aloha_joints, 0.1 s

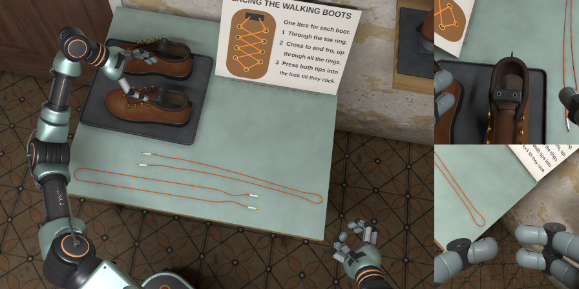R joints 41 34 118 69 -97 41, 561 -221 1019, 58 55 -60, 80 -24 56, 14, tips 0 -16 130, 12 15 131, -12 15 131. L joints 48 58 80 89 -105 39, 558 456 1008, 43 -54 -73, -83 -54 -9, 100, tips 0 59 145, 12 -58 147, -12 -58 147. Torso joints 525. Base. Camera 182 -99 2144, 29 22 -93, 64 -77 1
[0.837, 1.012, 1.398, 1.553, -1.825, 0.685, 0.79, 0.000, 0.059, 0.145, 0.012, -0.058, 0.147, -0.012, -0.058, 0.147, 0.709, 0.602, 2.062, 1.199, -1.700, 0.712, 0.11, 0.000, -0.016, 0.130, 0.012, 0.015, 0.131, -0.012, 0.015, 0.131, 0.525, 0.000, 0.000, 0.000]

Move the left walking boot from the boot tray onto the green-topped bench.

[0.861, 1.037, 1.301, 1.567, -1.847, 0.611, 0.79, 0.000, 0.059, 0.146, 0.012, -0.058, 0.146, -0.012, -0.058, 0.146, 0.708, 0.602, 2.060, 1.199, -1.699, 0.711, 0.11, 0.000, -0.016, 0.130, 0.012, 0.015, 0.131, -0.012, 0.015, 0.131, 0.525, 0.000, 0.000, 0.000]
